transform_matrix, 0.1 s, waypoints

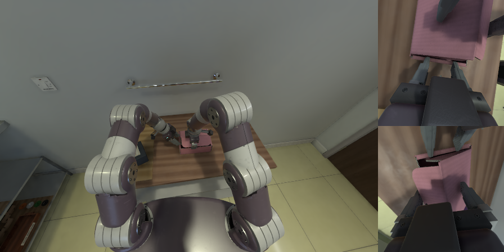R 482 -20 113, 29 3 -96, 95 11 29, 94. L 507 75 79, 6 -51 -86, -99 -10 -1, 55. Base. Head 0 48. Camera 16 0 754, 67 0 -74, 0 -100 0
right matrix: -0.114 0.950 0.291 0.482 0.994 0.108 0.035 -0.020 0.001 0.293 -0.956 0.113; gripper: 0.094
left matrix: 0.083 -0.995 0.059 0.507 -0.853 -0.102 -0.512 0.075 0.515 -0.008 -0.857 0.079; gripper: 0.055
base: 0.000 0.000 0.000
head: 0.001 0.839

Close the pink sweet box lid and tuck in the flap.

right matrix: -0.111 0.969 0.222 0.501 0.994 0.108 0.028 -0.021 0.003 0.224 -0.975 0.104
left matrix: 0.082 -0.995 0.051 0.505 -0.862 -0.097 -0.498 0.074 0.501 -0.003 -0.866 0.069
head: 0.012 0.838
